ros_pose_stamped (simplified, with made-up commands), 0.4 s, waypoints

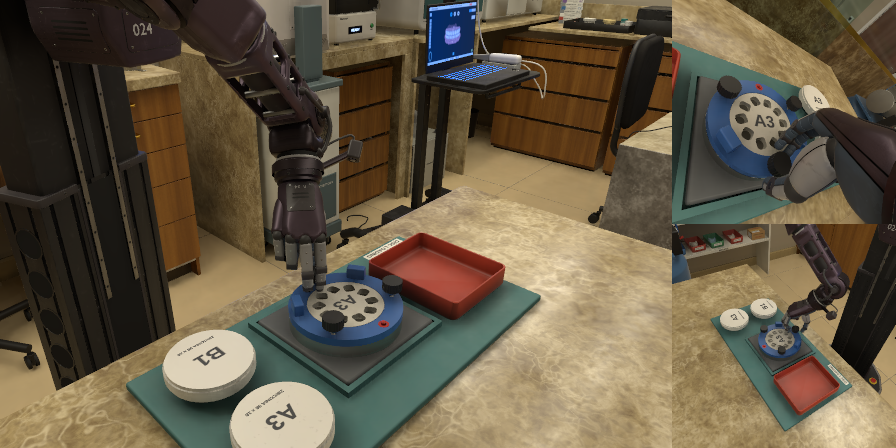R 447 -154 64, -1 2 -100, 47 -88 -2, 32, tips 13 17 104, 20 62 106, 5 62 106, -8 34 56, -18 33 50. Base. Camera 699 -678 427, -34 82 -45, 92 39 0
pose: {position: {x: 0.4474, y: -0.1540, z: 0.0640}, orientation: {x: -0.971, y: -0.241, z: 0.001, w: 0.009}}
gripper: {position: 0.0323}
thumb: {thumb_x: 0.0126, thumb_y: 0.0167, thumb_z: 0.1043}
index: {index_x: 0.0201, index_y: 0.0615, index_z: 0.1057}
middle: {middle_x: 0.0051, middle_y: 0.0617, middle_z: 0.1056}
ring: {ring_x: -0.0085, ring_y: 0.0338, ring_z: 0.0556}
little: {little_x: -0.0183, little_y: 0.0330, little_z: 0.0499}
base: {forward: 0.0000, left: 0.0000, turn_left: 0.000}

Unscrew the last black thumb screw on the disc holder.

pose: {position: {x: 0.4480, y: -0.1540, z: 0.0653}, orientation: {x: -1.000, y: -0.030, z: 0.000, w: 0.006}}
gripper: {position: 0.0324}
thumb: {thumb_x: 0.0127, thumb_y: 0.0168, thumb_z: 0.1043}
middle: {middle_x: 0.0051, middle_y: 0.0617, middle_z: 0.1057}
little: {little_x: -0.0177, little_y: 0.0332, little_z: 0.0503}
base: {forward: 0.0001, left: -0.0001, turn_left: 0.000}
